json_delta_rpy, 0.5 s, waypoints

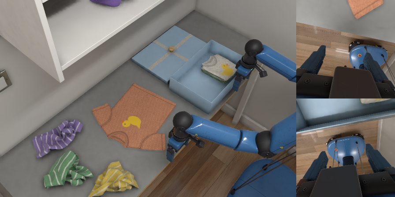R 457 -61 167, 0 0 -100, 0 -100 0, 94. L 478 414 118, 0 0 -100, 0 -100 0, 94. Base. Camera 160 1011 1333, 39 -47 -79, -76 -65 1

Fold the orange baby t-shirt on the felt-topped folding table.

{"right": {"position": {"x": 0.5, "y": 1.3, "z": -0.4}, "rotation": {"roll": -0.1, "pitch": 0.0, "yaw": 0.0}}, "left": {"position": {"x": 0.4, "y": 1.2, "z": -1.1}, "rotation": {"roll": -0.1, "pitch": 0.0, "yaw": 0.0}}, "base": {"forward": 77.6, "left": 118.6, "turn_left": 0.1}}
